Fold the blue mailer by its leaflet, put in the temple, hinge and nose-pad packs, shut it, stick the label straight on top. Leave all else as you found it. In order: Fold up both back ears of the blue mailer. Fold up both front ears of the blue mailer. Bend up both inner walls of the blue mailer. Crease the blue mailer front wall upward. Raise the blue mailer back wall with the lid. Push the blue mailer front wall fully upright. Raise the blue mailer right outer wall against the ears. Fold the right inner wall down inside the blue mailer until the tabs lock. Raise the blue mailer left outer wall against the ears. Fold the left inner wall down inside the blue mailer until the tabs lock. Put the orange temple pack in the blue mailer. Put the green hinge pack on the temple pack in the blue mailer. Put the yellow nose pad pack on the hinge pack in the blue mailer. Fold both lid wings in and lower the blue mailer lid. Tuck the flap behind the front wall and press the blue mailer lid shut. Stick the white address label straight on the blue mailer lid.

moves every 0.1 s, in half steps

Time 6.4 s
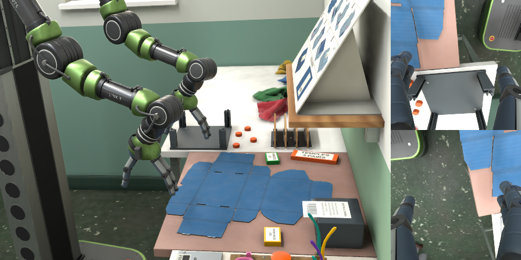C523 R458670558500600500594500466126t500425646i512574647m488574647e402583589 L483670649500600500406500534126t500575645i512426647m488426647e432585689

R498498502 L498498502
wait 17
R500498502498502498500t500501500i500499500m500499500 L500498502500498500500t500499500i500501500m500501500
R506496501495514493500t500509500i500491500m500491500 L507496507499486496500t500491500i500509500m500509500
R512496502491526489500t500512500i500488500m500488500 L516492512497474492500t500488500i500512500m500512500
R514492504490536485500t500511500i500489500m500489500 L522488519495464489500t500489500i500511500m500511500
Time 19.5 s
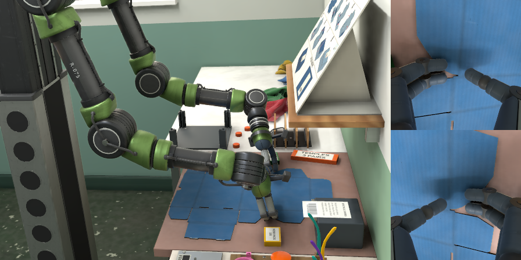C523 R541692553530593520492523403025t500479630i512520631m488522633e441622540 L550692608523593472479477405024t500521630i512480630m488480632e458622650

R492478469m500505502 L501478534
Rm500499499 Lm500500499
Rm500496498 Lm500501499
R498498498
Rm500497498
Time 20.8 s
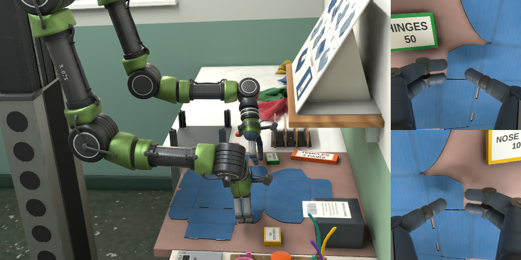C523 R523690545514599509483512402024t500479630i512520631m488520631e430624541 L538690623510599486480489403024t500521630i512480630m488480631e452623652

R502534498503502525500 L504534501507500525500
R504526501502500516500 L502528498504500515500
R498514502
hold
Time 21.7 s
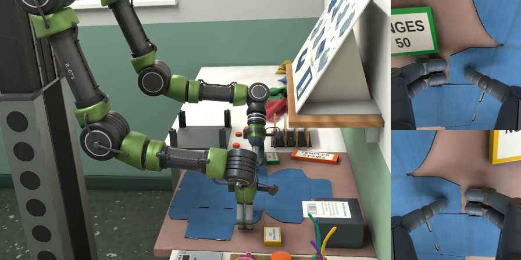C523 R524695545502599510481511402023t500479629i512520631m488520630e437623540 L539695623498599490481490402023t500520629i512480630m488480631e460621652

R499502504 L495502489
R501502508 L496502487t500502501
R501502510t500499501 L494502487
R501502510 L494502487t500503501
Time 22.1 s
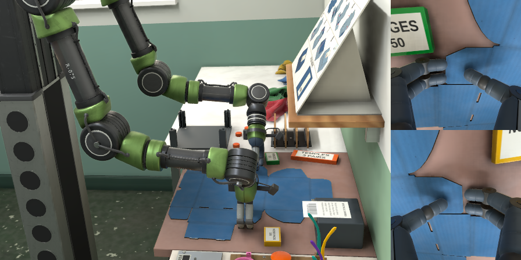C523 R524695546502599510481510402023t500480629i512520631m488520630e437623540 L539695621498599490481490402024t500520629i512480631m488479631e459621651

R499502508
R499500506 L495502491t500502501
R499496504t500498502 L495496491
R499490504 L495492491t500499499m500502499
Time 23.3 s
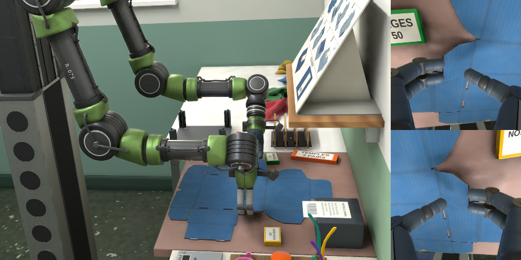C523 R525685549502599512480512403027t500479630i512524631m488524631e435623541 L538685617498599489482488402027t500520629i512476631m488476631e457622651

R505470539525498495500i500492497m500492498 L491470462475502505500
R506478541531498494500i500493498m500493499 L489478460469502506500i500507499m500507499
R506484541535500493500m500495500 L490484458465500507500m500506500
R506488541538500491500i500498501m500498501 L490490456461500507500
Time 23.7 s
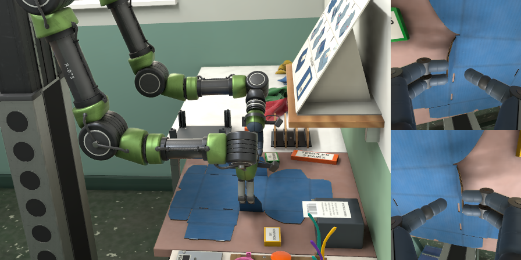C523 R526680556505596526482527405019t500479630i512515628m488515628e436623541 L537680611495596474481473405021t500521629i512483629m488483629e458622651

R506492541540500491500i500500502m500501502 L490494458460500509500
R506498541537500493500i500502503m500503503 L490498458463500507500i500498503m500498503
R506506543527500496500i500503503m500504503 L488506456473500504500i500496503m500496503
R506516545i500505503m500505503 L488516456i500495503m500495503
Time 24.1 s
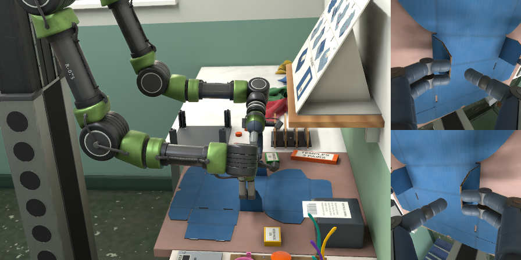C523 R527679563508589545483546413019t500479630i512515629m488516630e436623540 L535679603491589455483454413019t500521629i512484630m488485629e459621651

R506524545506500497500i500505502m500504502 L488526456m500494503
R506530541i500504501m500503500 L489530460i500498500
R504536533i500503501 L490536466m500497501
R503538525i500501500 L491540475
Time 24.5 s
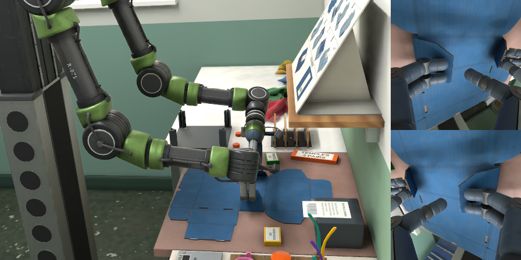C523 R529684570509588547483548414024t500479630i512520631m488520631e438622541 L534684596491588453483452414023t500521629i512481631m488480632e459621650

R502538516 L494538483m500498500
R501536510 L497534490
R499528506 L499526494
R497518504i500501500 L498520498
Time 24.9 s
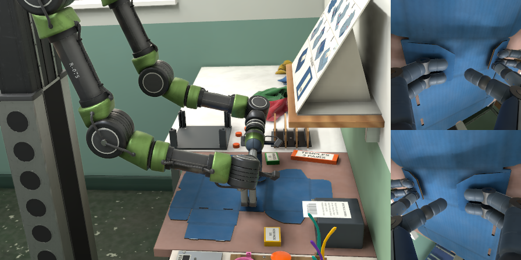C523 R529690572509588548483548414024t500479630i512520631m488520630e440622541 L533690594491588453483452414024t500521629i512481631m488479631e461621649

R498510502 Lm500499500
Li500499500
L498510500498500502500
R498504502i500502501 L496504499
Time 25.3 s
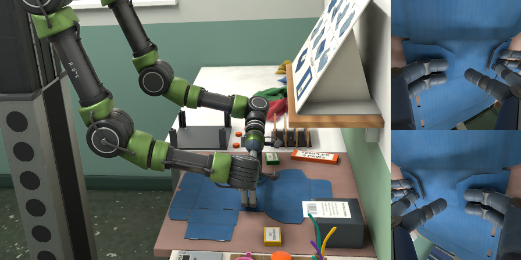C523 R529690572509588547483547414023t500479630i512519630m488519630e440622541 L534690594491588454483453414022t500521629i512482630m488481630e462620649

R492480499501500496500 L492480503499500496500i500497501
R482452496497500492500m500501502 L485452510499500492500
R463426489489500490500 L470426524506500487500
R442414484483502492500 L454414538512500486500i500500501m500499501
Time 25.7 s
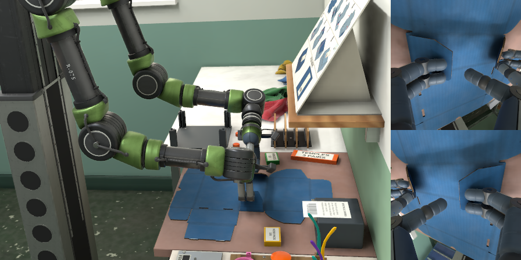C523 R526683571513589543485545412024t500479630i512521631m488520631e434623542 L531683596495589455481455413025t500521629i512479631m488479631e455622650

R419426475478502497500i500499500 L434426556520498489500i500501500
R404446467476502501500m500500499 L424446568523498493500m500501500
R395476457475500507500 L419476578527498498500
R391500453476500511500 L418500584526500502500
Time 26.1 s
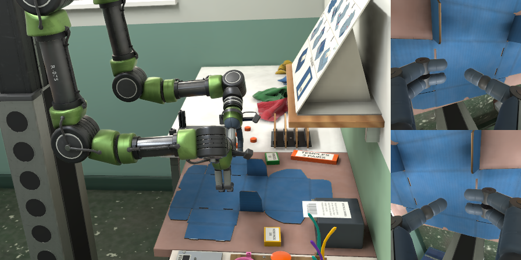C523 R510675565513594530484532407024t500479630i512520631m488520631e417625544 L519675608500595467480468407024t500521629i512480631m488479631e439625653

R390516451476500515500 L415516589528500504500
R388522450476502515500 L415522589528500504500
R387530454478502513500 L414530585526500504500
R388540460480500511500 L412540579524500503500
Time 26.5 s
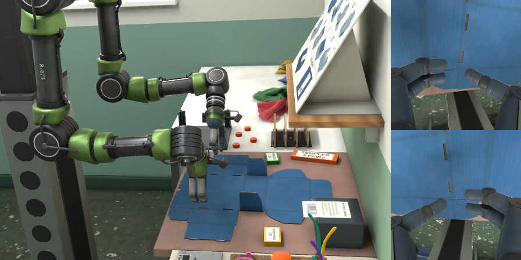C523 R492679556505598518481519404024t500479630i512520631m488520631e403625547 L505679623498598482481482404024t500521629i512480631m488479631e425625654

R393558471483500510500 L412558567518500502500
R405570483487500506500 L418570551514500500500
R434568493492500503500 L443568533
R466558497 L470558516
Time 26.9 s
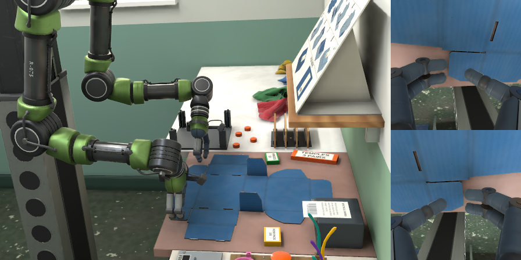C523 R477690553502599511481511402024t500479630i512520631m488520631e391622551 L493690631498599489481489403024t500521629i512480631m488479631e413623653

R488542500 L489542505
R498532502 L496532497
hold
R500508502
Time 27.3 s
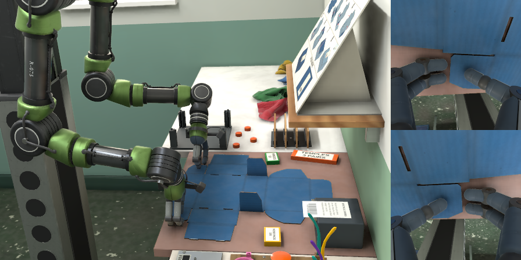C523 R477695553502599510481511402023t500479629i512520631m488520631e391622551 L492695631498599489481489402024t500521629i512480631m488480631e412623653

L498502500
hold
hold
R499502504 L497502494t500501501
R501502510i500501500 L495502489
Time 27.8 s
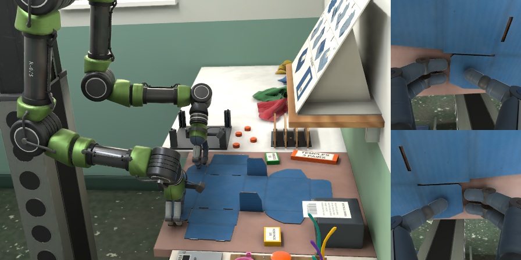C523 R477695554502599510481511402023t500480629i512520631m488520630e391622550 L492695631498599490481489402023t500521629i512480631m488480631e413623653

R502502512t500499501 L496502487
R502502512t500498501 L496502487
R501502510 L497502492500498500500
Rt500497501 L497500494
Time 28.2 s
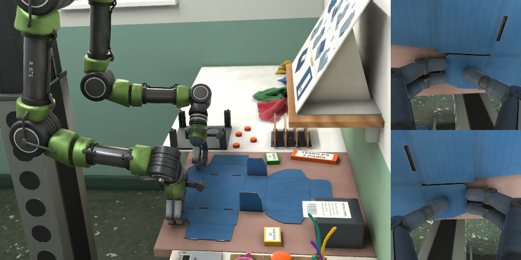C523 R477695555502599510481510402025t500480629i512522631m488522630e391622550 L492695629498599490481490402025t500521629i512479631m488479631e412623654

R499496506i500499500 L497496495m500501500
R499490506t500498501i500498500m500498500 L497492494
R501482506i500499500m500499500 L497484494m500502499
R501476508t500503499i500497499m500497499 L497476492m500503499
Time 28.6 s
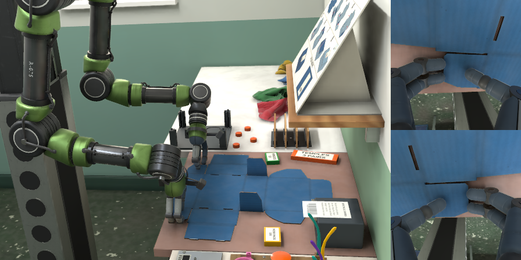C523 R477693556502599510481510402029t500478630i512523632m488523632e390622550 L492693629498599490481490402027t500521630i512477632m488477632e412623654

R501470510t500505498i500496498m500496498 L495470489i500503499
R500466514m500495498 L496466487i500504498m500505498
R502464518502500500500t500503498i500494497 L494464483i500505498m500506498
R503464523504500501500t500497501i500495499m500495499 L495464477496500501500i500506497m500507497
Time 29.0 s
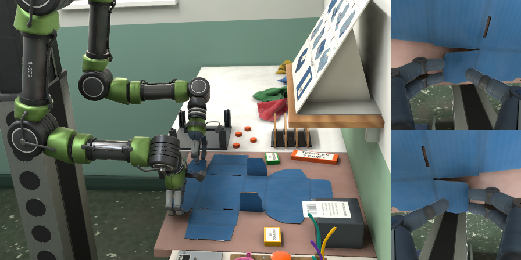C523 R478688557502599510481510402025t500482628i512524631m488524631e389622549 L491688627498599490481490402028t500521630i512476632m488476632e410623655

R504464529510500497500i500494499m500494499 L494464473490500503500i500507497m500508497
R506466533519500496500 L492466467481500504500i500508497
R505470537527500496500i500493498m500492498 L491470462475500505500m500508498
R507478539531500494500i500492498 L491476460469500506500i500507499m500508499
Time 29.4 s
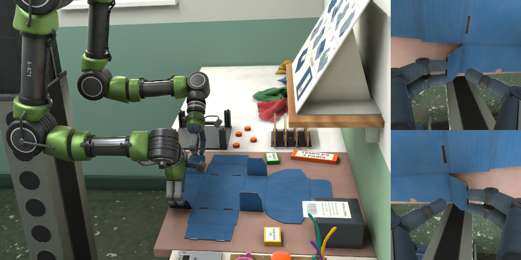C523 R479681562504598520481520404025t500479629i512521630m488521630e389621549 L490681622497598481482480404022t500521630i512482628m488482628e410623655

R506484543535500495500i500493499m500493499 L492484458465500507500
R506488543537500493500 L492488458462500509500i500501502m500502502
R506494543539500493500i500499502m500499502 L491492460460500509500m500499503
R506498543537500493500i500502502m500502502 L491496460463500507500i500496503m500497503
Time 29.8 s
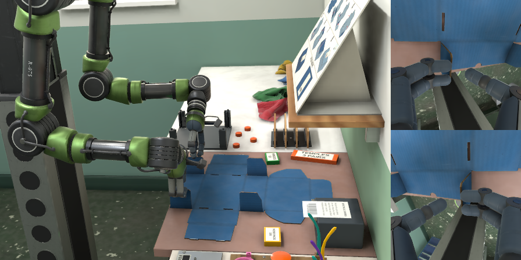C523 R480679569508592539482540410018t500479629i512514628m488514628e389622550 L489679615492592461483460410018t500521630i512486628m488486628e411623654

R506506543527500494500i500503503m500503503 L490506458473500504500i500495503m500496503
R508516545i500505503m500504503 L490516454i500494503m500494503
R508526544i500505503m500505503 L490526456m500494503
R506530541i500503500m500504501 L492530458m500495502
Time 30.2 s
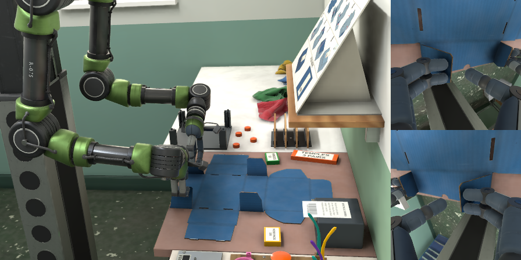C523 R482682577509588547483548414023t500479629i512519631m488518631e390622549 L488682608491588453484452414024t500521630i512481631m488481631e411623655

R506536533502500500500m500504501 L492536467498500500500i500499499m500496501
R505540525 L493540475
R502540516 L496540483
R501536510 L495536489
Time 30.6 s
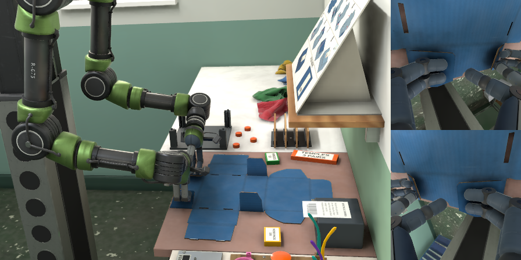C523 R482688581509588547483548414024t500479629i512520630m488520631e392622547 L487688603491588453483452414025t500521630i512480630m488479631e413623656

R499528506 L497528495m500499500
R499518504 L498520498
R498512502 Lm500499500
Li500499501
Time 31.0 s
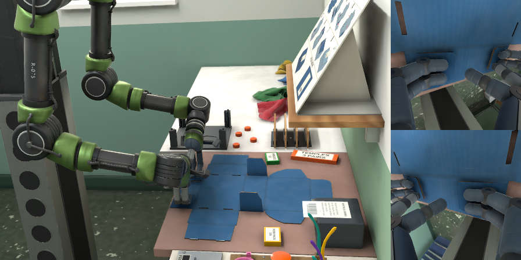C523 R482690581509588547483548414023t500479629i512519630m488520630e393623546 L487690603491588453483452414024t500521630i512481630m488480630e414623656

R500510502i500501501m500502501
R500504502 L500504498
R502480498501500496500 L504480501499500496500i500498502m500498502
R509452491497500492500i500502501 L511452506499500492500
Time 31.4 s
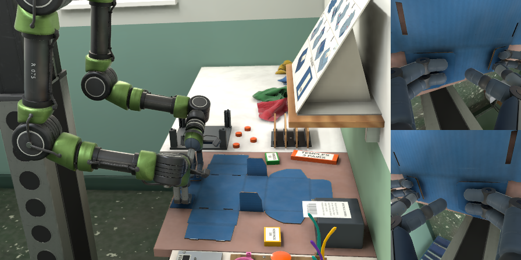C523 R483689581510588546484547413024t500479629i512520631m488521631e393623546 L487689603492588454483453413025t500521630i512480631m488479631e413623656

R523424477489500488500 L531424512506500487500i500499501
R536414460483500492500 L547414525512500486500
R541428435478502497500m500499500 L563428543520500489500m500501500
R544450413475502503500i500499500m500499499 L572450564523498493500i500500499m500501499
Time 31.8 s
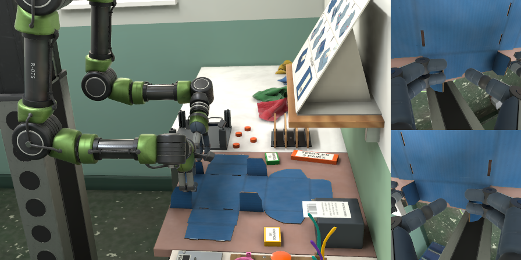C523 R488677574514592537485539409025t500479629i512520631m488521631e393623547 L495677608499592460480461410025t500521630i512480631m488479632e413624656

R537482392475502507500 L575482585527498498500
R530504383477500509500 L571504599526498500500m500501499
R523518378476500511500 L568518606526500504500
R517524377478500513500 L564522608526500504500
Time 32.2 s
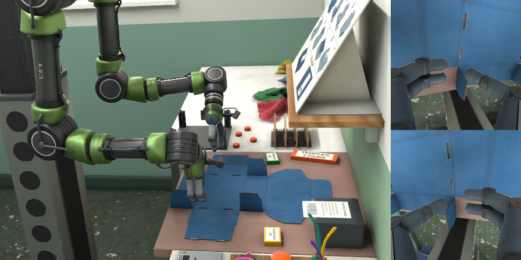C523 R494677554509596525483526405024t500479629i512520631m488520631e402624548 L508677625499596474480474405025t500521630i512480630m488480631e424625653

R517528377478502513500 L562528607526500504500
R517536379478502513500 L561536603524498503500
R517554387481500509500 L558552595520500501500
R515568403483500506500 L551568582516500500500
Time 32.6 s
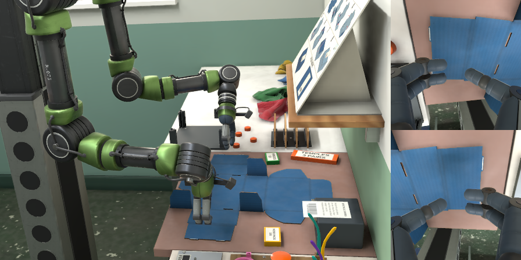C523 R497684534503599514481514403024t500479629i512520631m488520631e412625546 L518684642497599486481486403025t500521630i512480630m488480631e436625654

R509568437 L533568555
R504558468494500501500 L516558528506500499500
R499542492 L503542508
R498530500 L498530500
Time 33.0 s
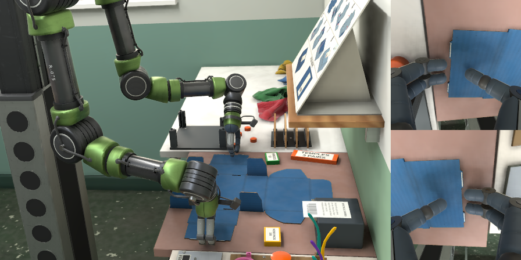C523 R498694528502599511481511402024t500479629i512520631m488520631e417625543 L521694647497599489481489402025t500521630i512480630m488480631e442625655

L496516497
R500508502
Ri500501500
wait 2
R501502506t500500501 L497504494
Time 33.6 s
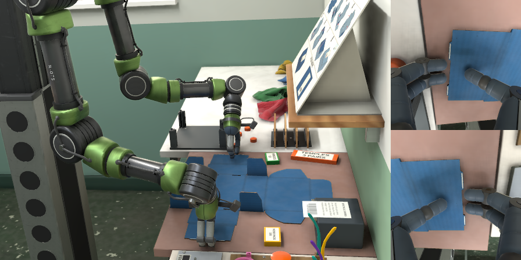C523 R498695528502599510481511402024t500479629i512520630m488520630e418625543 L521695647498599489481489402024t500521629i512480630m488480630e442625655

R501502510 L495504489
R502502514 L496504487
R500502514m500500501 L496502487
Rt500498502 L495502489i500500501
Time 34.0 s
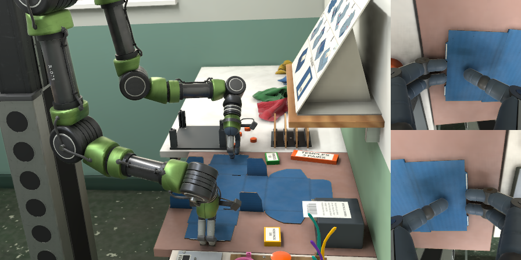C523 R498695529502599510481510402024t500480629i512522630m488520630e417625543 L521695645498599490481489402023t500520629i512479630m488480630e442625655

R499502508 Li500501501
R499496508t500498501i500497500 L497496494t500503502
R499490508m500498500 L497490494i500503500
R499482508t500498501 L495482491t500502501m500501500
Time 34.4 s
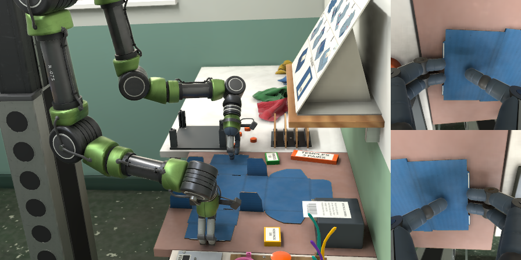C523 R498694530502599510481510402027t500479630i512523632m488522632e417625543 L521694645498599490481490402027t500522630i512478632m488478631e441625655

R501474508t500500499i500495499m500496499 L495474491t500500499i500504499
R500468512 L493468489t500499499m500504499
R500464516i500494498m500495498 L494464485i500506498
R501462522i500493497m500494497 L493462479498500500500m500506498
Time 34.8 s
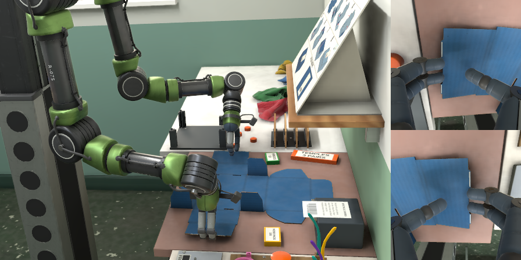C523 R499690531502599510481510402028t500479629i512524632m488524632e416625544 L521690644498599490481490402028t500522630i512476632m488476632e440625655

R502462527504500499500m500493497 L491462475496500501500i500508497
R504462533512500498500i500491496m500492496 L490462468490500503500m500508498
R505464537519498496500m500491496 L489464462481500504500i500510496m500509497
R504470543527498496500i500490496m500490496 L490470458475500505500
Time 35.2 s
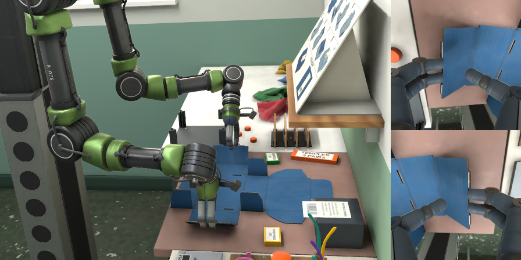C523 R500683535503599514481514403027t500479629i512523630m488523630e416625544 L520683640498599486482486403028t500522630i512476632m488477631e439625655

R506476545531500494500 L488476454469500506500i500510496m500509497
R506484547535500495500i500493499 L488484452465502507500i500508498m500507499
R506488547539500493500i500497501m500497501 L488488452460500509500
R506492547539500493500i500500503m500500503 L488492452460500509500i500501502m500500503
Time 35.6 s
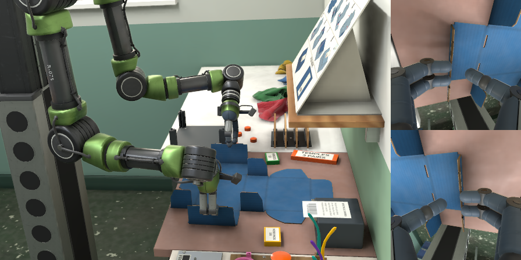C523 R501679542506595531482532407017t500479629i512513626m488513626e416625544 L518679633494595469482468407018t500522630i512487627m488487627e440625655

R506498547537500493500i500503504m500503504 L488498454463500507500i500498503m500497504
R506508547527500496500i500504504m500505504 L488508454473500504500i500496504m500495505
R506522545i500506504m500506504 L488520456i500495504m500493505
R506534543i500507504m500507504 L490534458i500494504m500492505
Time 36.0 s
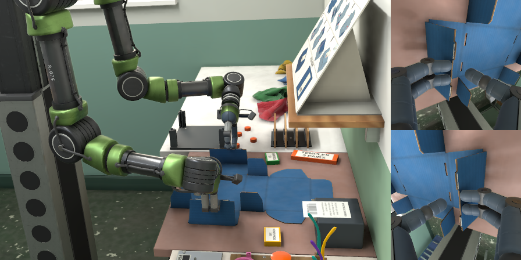C523 R502679550509588547483547414020t500479629i512515630m488517630e417625544 L517679625491588454484453413020t500522630i512485630m488485630e440625655

R505540537i500506503m500504501 L491540462i500495501m500493502
R502542527i500505502 L491542475498500500500m500495501
R500542514m500501499 L494544485
R498540502i500503501 L498540500
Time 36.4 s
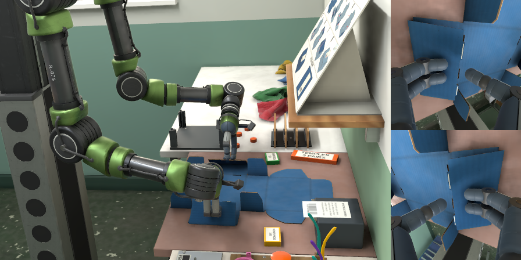C523 R503686555509588547483548414024t500479629i512520631m488520631e417625544 L516686620491588453484452414025t500522630i512480631m488479631e440625654

R495534491 L501532510500500500500
R495522481492500501500 L504522519508500499500
R493512477484500502500i500503501 L503512523517500496500m500498501
R493506475477500505500 L503506525523500495500m500497501
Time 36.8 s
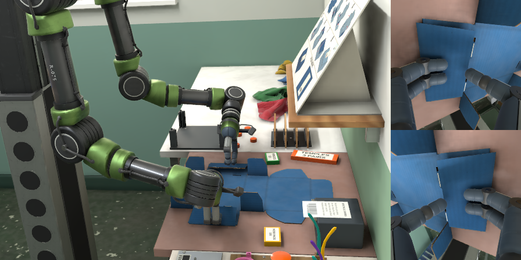C523 R503690552509589544483545412024t500479629i512519631m488520630e418625543 L517690622491589456483455412024t500522630i512480630m488480631e442625655

R491506475473500504500 L502506527527500494500
R492508469471500506500 L504508533529500494500
R493512465469500506500 L505512537531500494500m500499500
R494516471475500505500i500499499 L504516529525500495500m500502499
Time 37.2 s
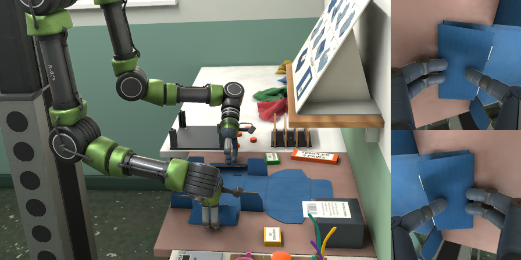C523 R502692547506595529482530406025t500479629i512522632m488520630e416625544 L517692628494595471482470406026t500521629i512480631m488478632e440625654

R496518485483500504500t500500501i500498499 L502518514517500496500
R498514500 L498514500
R499510508 L497510494t500499500
R501506510 L495506491
